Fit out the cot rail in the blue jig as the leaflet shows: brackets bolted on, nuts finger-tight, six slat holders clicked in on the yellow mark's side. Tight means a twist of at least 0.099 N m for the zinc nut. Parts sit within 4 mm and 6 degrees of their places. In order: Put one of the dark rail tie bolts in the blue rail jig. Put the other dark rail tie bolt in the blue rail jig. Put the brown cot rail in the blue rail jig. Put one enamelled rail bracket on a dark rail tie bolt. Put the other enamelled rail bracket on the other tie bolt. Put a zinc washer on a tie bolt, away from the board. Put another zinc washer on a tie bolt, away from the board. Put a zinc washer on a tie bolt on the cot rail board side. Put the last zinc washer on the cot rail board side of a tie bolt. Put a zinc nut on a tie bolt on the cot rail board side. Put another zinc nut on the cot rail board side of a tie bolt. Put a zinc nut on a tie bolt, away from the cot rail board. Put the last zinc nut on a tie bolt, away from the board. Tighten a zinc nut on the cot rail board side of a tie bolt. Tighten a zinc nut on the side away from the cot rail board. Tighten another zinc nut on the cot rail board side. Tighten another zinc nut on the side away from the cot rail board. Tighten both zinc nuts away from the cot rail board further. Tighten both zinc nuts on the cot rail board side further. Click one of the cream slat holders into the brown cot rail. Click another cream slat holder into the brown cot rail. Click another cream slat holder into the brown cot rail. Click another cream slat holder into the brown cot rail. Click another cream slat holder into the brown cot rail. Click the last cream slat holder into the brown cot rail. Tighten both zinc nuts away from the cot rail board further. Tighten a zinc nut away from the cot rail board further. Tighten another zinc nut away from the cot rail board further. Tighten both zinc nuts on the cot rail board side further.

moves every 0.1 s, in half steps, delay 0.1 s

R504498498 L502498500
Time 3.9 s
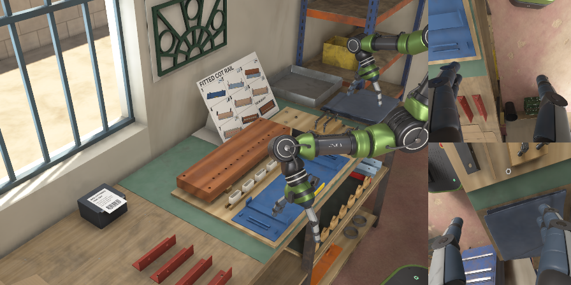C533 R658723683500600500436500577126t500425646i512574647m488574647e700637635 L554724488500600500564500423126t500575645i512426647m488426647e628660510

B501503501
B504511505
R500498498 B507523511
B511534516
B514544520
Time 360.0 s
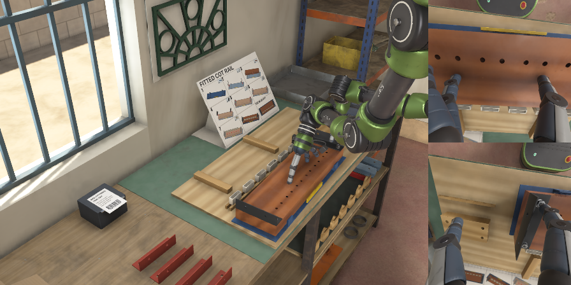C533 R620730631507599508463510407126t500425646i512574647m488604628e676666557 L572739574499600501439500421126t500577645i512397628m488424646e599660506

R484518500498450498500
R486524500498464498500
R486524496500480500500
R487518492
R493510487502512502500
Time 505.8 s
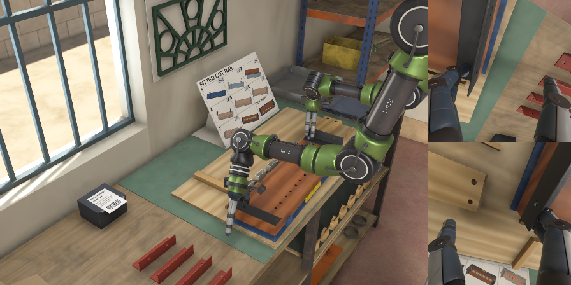C533 R595737646500600498473498404126t500414640i512562649m488553647e654663575 L513737515500600500460500408126t500586640i512444646m488425646e589664483

R538506466504590498500 L465504522500576502500i500513503
R534504466504590496500i500510497 L467504524500576502500i500516501
R532504463502590496500i500504500m500500501 L471504529498576502500i500515500
R531504459500590496500i500498502 L476504532498576504500i500511499
R526502463500576496500i500494503m500499502 L481502528500564504500i500507498
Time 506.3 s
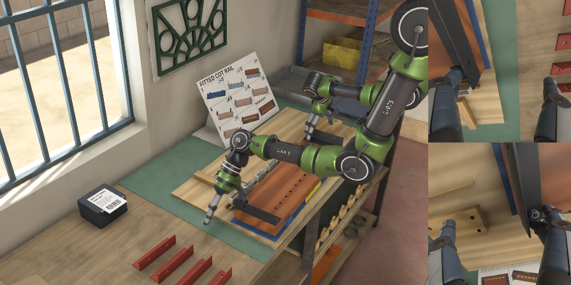C533 R602737640498600500421499439126t500414640i512579645m488553646e654663575 L506737520502600500418502443126t500586640i512448648m488426647e589664483

R517498472500552496500m500497502 L488498521500544504500i500505498
R510498483500528496500m500494502 L491496509500524504500i500506498
R505498491m500491501
Ri500498500m500489500 Li500508499
Ri500499500m500488499 L500496498i500509501
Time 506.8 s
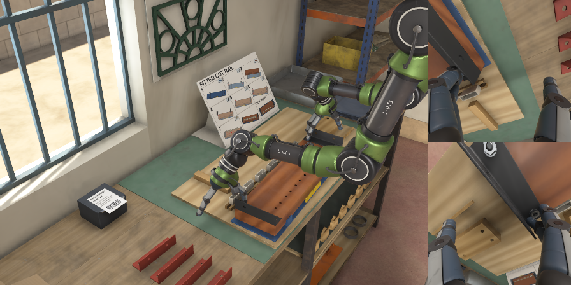C533 R605737636499600500406499465126t500414640i512573648m488554647e654663575 L504737524500600499406500466126t500586640i512446645m488426647e590664482

Rm500490498 Li500511502
Li500512504
R504498500 L500496498i500513504
R504490502500496500500m500493500 L501490494502494500500i500514504
R501482508500488500500m500494501 L503484490502486500500
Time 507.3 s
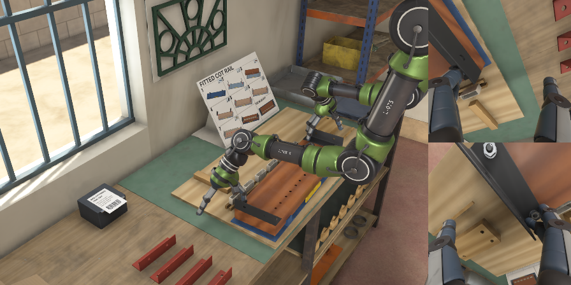C533 R605737635500600500406500465126t500414640i512572648m488551646e654663575 L504736524500600499406500466126t500586640i512447648m488426647e590664482

R496476518500468500500m500495502 L506478481500468502500i500514500
R489474527502450500500m500496503 L513474471500448502500i500509498
R482478532502432500500m500497503 L520478464500432500500i500501497
R476484534502424500500m500498502 L527484461500424500500i500496496
R473490529502426500500m500498500 L528492465498424500500i500494495
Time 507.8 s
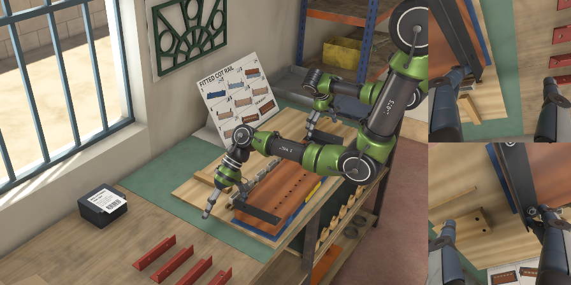C533 R602733640500600500422500438126t500414640i512572648m488552648e655663574 L506733520500600500422500438126t500586640i512449647m488426647e591665482

R473496525502434500500m500499498 L527496471498432500500i500494495
R482498516502454500500m500501497 L520498482498454500500i500498499
Rm500502498 Li500501502
hold
Ri500501499 Li500503503
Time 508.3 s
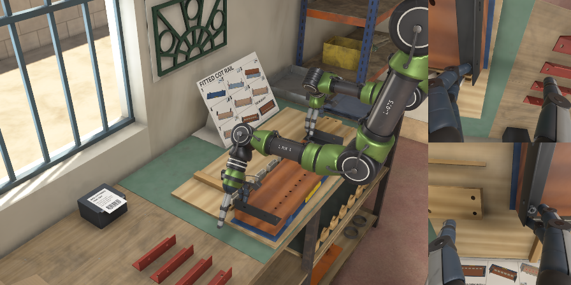C533 R598732644500600500450500413126t500414640i512572648m488551646e655663574 L510732515499600500450499414126t500586640i512445644m488426647e590665482

hold
hold
Ri500501499 Li500495502m500503500
Ri500501500 Li500493501
Li500492501m500503500
Li500492500m500505500
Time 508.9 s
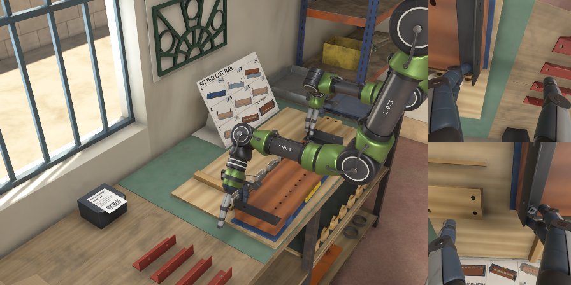C533 R598732644500600500450500413126t500414640i512573647m488552646e655663574 L511732515500600499450499414126t500586640i512443648m488429647e590664482

Li500492500m500506500
Li500492499m500506500
Li500492499m500507500
Li500491498m500507499
Lm500508499
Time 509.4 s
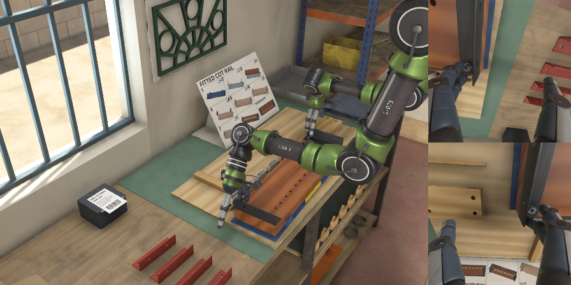C533 R598732644500600500450500413126t500414640i512574647m488552646e655663574 L511732515500600499450499414126t500586640i512431647m488437647e590664482

Lm500506499
hold
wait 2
Ri500496500m500507502
hold
Ri500496500m500507501
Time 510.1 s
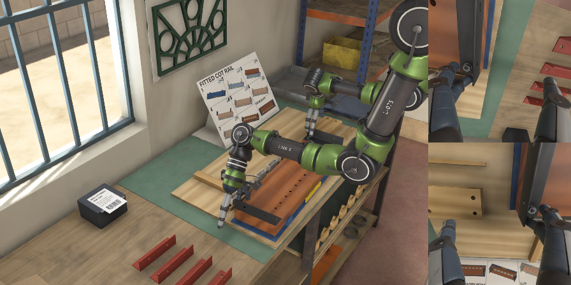C533 R598732644500600500450500413126t500414640i512573647m488553647e655663574 L511732515500600499450499414126t500586640i512424646m488446646e590664482

Ri500494500m500508500
Ri500493500m500509500
Ri500492500m500508500
Ri500492500m500508499
Ri500492499m500509498
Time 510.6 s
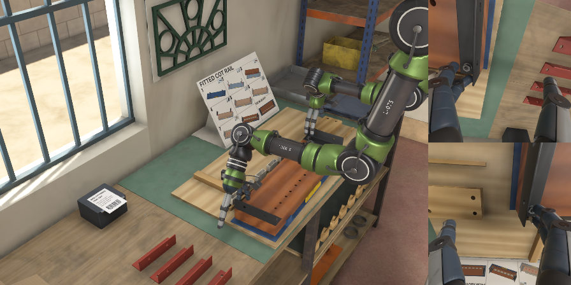C533 R598732644500600500450500413126t500414640i512563647m488567648e655663574 L511732515500600499450499414126t500586640i512424646m488446646e590664482

Ri500493499
hold
hold
hold
R496508500498492500500 L506502497502490500500
R492520503498484500500 L513506495502478500500
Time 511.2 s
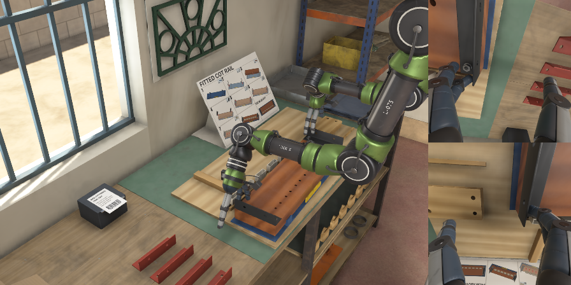C533 R598732644500600500450500413126t500414640i512554646m488575646e655663574 L511732515500600499450499414126t500586640i512424646m488446646e590664482

R492528503498484500500 L519510492502464500500
R496528502 L523512491500456498500
R498518500 L523512491500454498500
R500510498i500501500 L521512492500460498500
Ri500503501 L515516494500472500500
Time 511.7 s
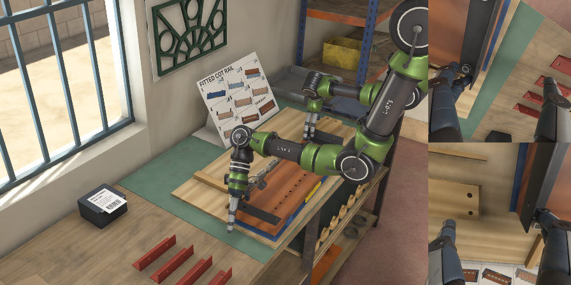C533 R597737645500600499457499410126t500414640i512552646m488576646e654663575 L514734514500600500472500404126t500586640i512424646m488446646e589664483

R500504498502500500500i500505501 L510522497500484500500m500501500
Ri500507502 L504518496m500502501
Ri500508501 Lm500503501
Ri500509501 Lm500504501
R500506496i500509499
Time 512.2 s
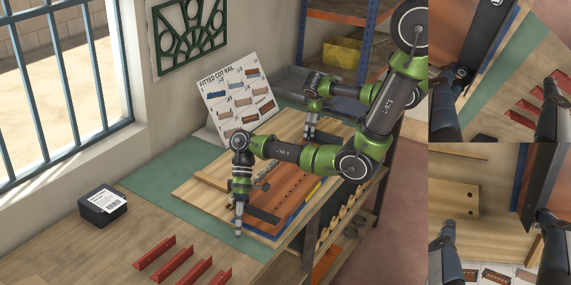C533 R597737645500600499458499409126t500414640i512553648m488576646e654663575 L516737513500600501484501401126t500586640i512424646m488445646e589664483

Ri500510498 Lm500505501
Ri500510496 Lm500506501
Ri500509495 Li500506501m500498503
Ri500509495 Li500508501m500501503
Li500508501m500502504
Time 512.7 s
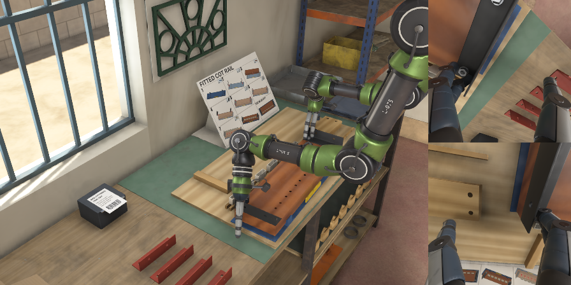C533 R597737645500600499458499409126t500414640i512555646m488576646e654663575 L516737514500600501484501401126t500586640i512425646m488446647e589664483

Ri500508499 Li500509501m500500503
Ri500505502m500501500 Li500513502m500496502
Ri500499504 Li500515502m500489499
Ri500494505m500501500 Li500518502m500481496
Ri500494505 Li500519502m500474492
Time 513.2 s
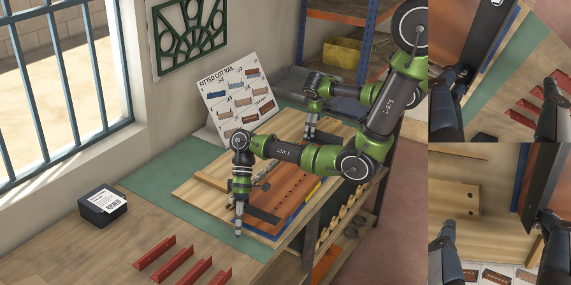C533 R597737645500600499458499409126t500414640i512554646m488577646e654663575 L516736513500600502484502401126t500586640i512436647m488445651e589664483

Ri500496504m500499500 Li500520501m500474491
Ri500499502 Li500521501m500474491
Ri500503499
Ri500506496 L502506504m500475491
Ri500509494 Lm500478489
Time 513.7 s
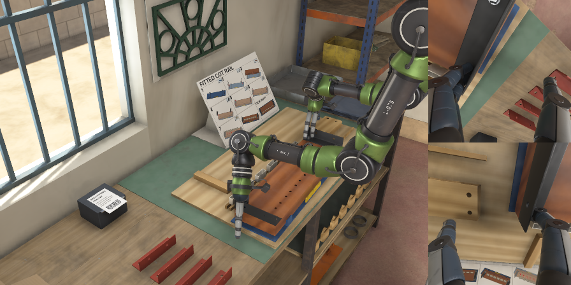C533 R597737644500600498458498409126t500414640i512551649m488576646e654663575 L516737513500600502485502401126t500586640i512451648m488429647e589664483

Ri500509494 Lm500498500
R500502496i500514497m500494501 Lm500508504
Ri500503502m500492501 Lm500514507
Ri500493505 Lm500511505
Ri500491505m500489502
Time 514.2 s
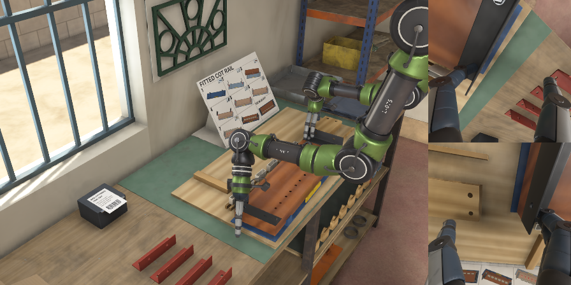C533 R597737645500600499458499409126t500414640i512555645m488573646e654663575 L516737514500600501485501401126t500586640i512455648m488421644e589664483

Ri500490505m500486502
Ri500491505m500484503
Ri500496504m500482502
Ri500503502m500482501
Ri500514499
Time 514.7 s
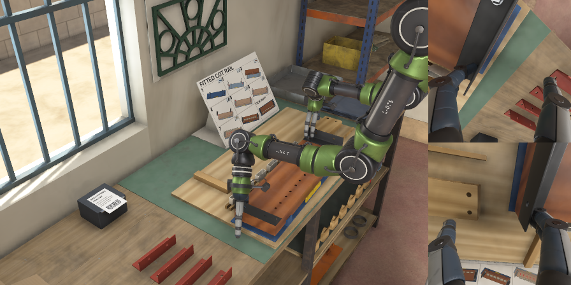C533 R596736644500600498458498409122t500414640i512550650m488557648e654663575 L516737513500600502485502401126t500586640i512455648m488426647e589664483

Ri500524494m500495498
Ri500526493m500503497
Ri500526492m500507496
Ri500526492m500508496
Ri500526491m500507497
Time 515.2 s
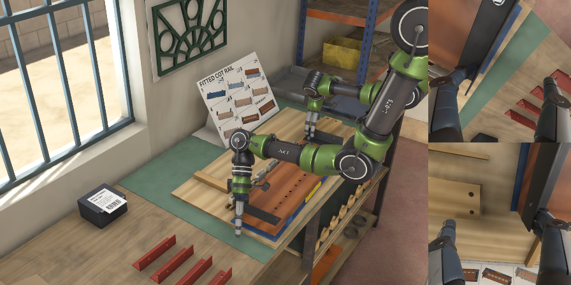C533 R597737646500600498458498409122t500414640i512557650m488552646e654663575 L516737514500600501485501401126t500586640i512457648m488427647e589664483

Rm500502500
R504506486502512498500i500525491m500498502 L492506497498516500500
R512506479502532498500i500525491m500496503 L478506501498544500500
R521506472502550498500m500496502 L465506508498568500500
R524506468502560498500 L458506513498582502500
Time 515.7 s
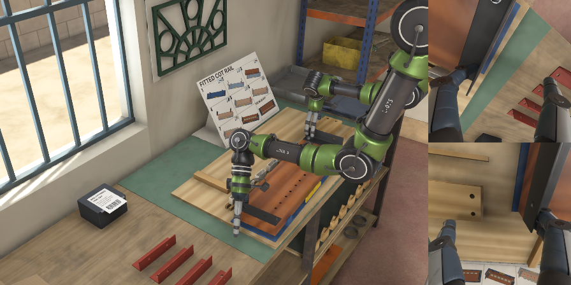C533 R598737646500600498452499412125t500414640i512558649m488556645e654663576 L515737514501600501476501403126t500586640i512457648m488427647e589664483

R522506464502564498500m500495501 L458506519498586502500
R518504466502566498500i500525491m500492502 L457504525500588504500
R518502468502566496500i500510497m500491503 L460504532500588504500
R520502468500566496500i500496504m500492503 L466504536500590504500
R517502472500556496500i500489506 L474502533499576506500
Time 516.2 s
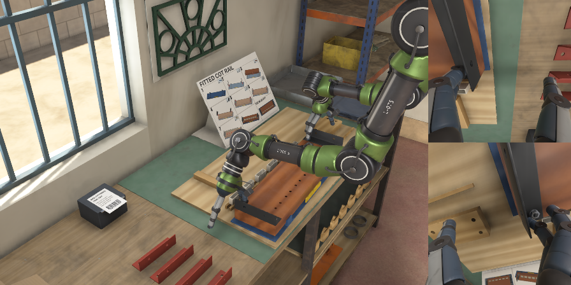C533 R602737639499600499419499441126t500414640i512584640m488552647e653662575 L507737519502600501425502434126t500586640i512450647m488427647e589664483

R514500479500540496500i500487506m500494501 L483498522499552506500
R510498487500522496500m500493499 L491496511499528506500
Rm500494498 Li500515500
R505500494500504498500m500496497 Li500516500
Rm500496497 Li500518500
